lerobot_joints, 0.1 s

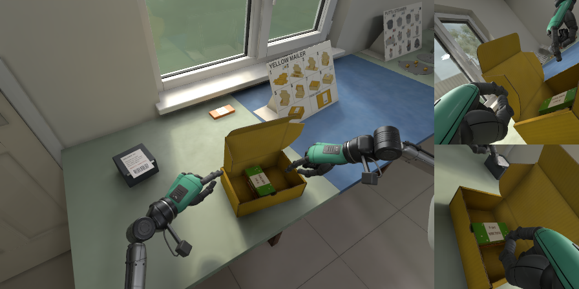R joints 63 48 -47 121 63 -69 9, 504 -69 128, 10 6 -99, 64 76 11, 0, tips 33 78 94, 29 110 122, 5 41 64, -10 37 59, -22 37 55. L joints 10 47 8 110 109 -50 -58, 533 237 122, 43 -52 -74, -45 58 -68, 0, tips 33 -78 95, 29 -110 122, 5 -40 64, -10 -38 59, -22 -37 54. Torso joints 168. Base. Camera 157 288 679, 69 -15 -70, -23 -97 -2
{"right_j1.pos": 63.1, "right_j2.pos": 47.7, "right_j3.pos": -47.2, "right_j4.pos": 120.8, "right_j5.pos": 63.4, "right_j6.pos": -69.3, "right_j7.pos": 9.2, "right_grip.pos": 0, "right_thumb_x.pos": 33.1, "right_thumb_y.pos": 77.9, "right_thumb_z.pos": 94.3, "right_index_x.pos": 28.7, "right_index_y.pos": 109.7, "right_index_z.pos": 121.8, "right_middle_x.pos": 5.4, "right_middle_y.pos": 40.5, "right_middle_z.pos": 63.9, "right_ring_x.pos": -10.2, "right_ring_y.pos": 37.4, "right_ring_z.pos": 58.9, "right_little_x.pos": -21.8, "right_little_y.pos": 37.2, "right_little_z.pos": 54.5, "left_j1.pos": 10.4, "left_j2.pos": 46.6, "left_j3.pos": 8.3, "left_j4.pos": 109.6, "left_j5.pos": 109.0, "left_j6.pos": -49.8, "left_j7.pos": -57.9, "left_grip.pos": 0, "left_thumb_x.pos": 32.6, "left_thumb_y.pos": -78.3, "left_thumb_z.pos": 94.6, "left_index_x.pos": 28.7, "left_index_y.pos": -109.5, "left_index_z.pos": 121.6, "left_middle_x.pos": 5.5, "left_middle_y.pos": -40.4, "left_middle_z.pos": 63.6, "left_ring_x.pos": -10.1, "left_ring_y.pos": -37.9, "left_ring_z.pos": 58.6, "left_little_x.pos": -21.8, "left_little_y.pos": -37.3, "left_little_z.pos": 54.1, "t1.pos": 168.2, "forward.pos": 0.0, "left.pos": 0.0, "turn_left.pos": 0.0}

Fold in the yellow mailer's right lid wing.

{"right_j1.pos": 54.4, "right_j2.pos": 57.6, "right_j3.pos": -40.7, "right_j4.pos": 122.8, "right_j5.pos": 72.2, "right_j6.pos": -55.8, "right_j7.pos": -1.3, "right_grip.pos": 0, "right_thumb_x.pos": 33.1, "right_thumb_y.pos": 77.8, "right_thumb_z.pos": 94.3, "right_index_x.pos": 29.4, "right_index_y.pos": 109.8, "right_index_z.pos": 121.9, "right_middle_x.pos": 5.4, "right_middle_y.pos": 40.5, "right_middle_z.pos": 63.8, "right_ring_x.pos": -10.0, "right_ring_y.pos": 37.2, "right_ring_z.pos": 59.5, "right_little_x.pos": -21.5, "right_little_y.pos": 37.1, "right_little_z.pos": 54.5, "left_j1.pos": 5.9, "left_j2.pos": 55.7, "left_j3.pos": 11.8, "left_j4.pos": 115.5, "left_j5.pos": 106.6, "left_j6.pos": -51.0, "left_j7.pos": -48.6, "left_grip.pos": 0, "left_thumb_x.pos": 32.6, "left_thumb_y.pos": -78.3, "left_thumb_z.pos": 94.5, "left_index_x.pos": 28.8, "left_index_y.pos": -109.6, "left_index_z.pos": 121.6, "left_middle_x.pos": 5.5, "left_middle_y.pos": -40.4, "left_middle_z.pos": 63.5, "left_ring_x.pos": -9.9, "left_ring_y.pos": -37.8, "left_ring_z.pos": 58.8, "left_little_x.pos": -21.6, "left_little_y.pos": -37.4, "left_little_z.pos": 54.8, "t1.pos": 168.3, "forward.pos": -0.1, "left.pos": -0.1, "turn_left.pos": 0.0}
